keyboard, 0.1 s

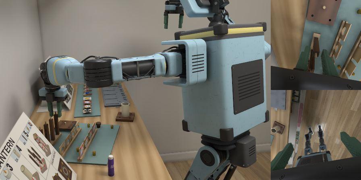R 229 87 1487, 0 100 0, 80 0 60, 110. L -357 451 999, 0 100 1, 100 0 -8, 27. Base. Camera 578, 0 31 95, 100 -1 0

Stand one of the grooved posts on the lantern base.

L> f4
